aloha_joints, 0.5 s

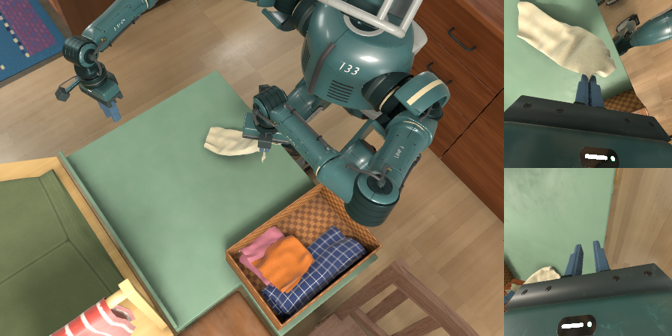R joints 99 40 -100 60 -68 85 4, 587 -281 100, 0 26 -97, 25 -93 -25, 20. L joints 111 23 -99 119 107 -80 -43, 327 32 111, -1 0 -100, -70 72 1, 2. Torso joints 247. Base. Camera 734 437 1212, -28 -31 -91, -79 61 4
[1.937, 0.396, -1.730, 2.069, 1.876, -1.397, -0.753, 0.02, 1.729, 0.699, -1.741, 1.039, -1.184, 1.491, 0.064, 0.18, 0.247, 0.000, 0.000, 0.000]

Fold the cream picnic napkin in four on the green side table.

[1.934, 0.405, -1.733, 2.074, 1.869, -1.397, -0.756, 0.00, 1.729, 0.699, -1.741, 1.038, -1.184, 1.491, 0.064, 0.18, 0.247, 0.000, 0.000, 0.000]
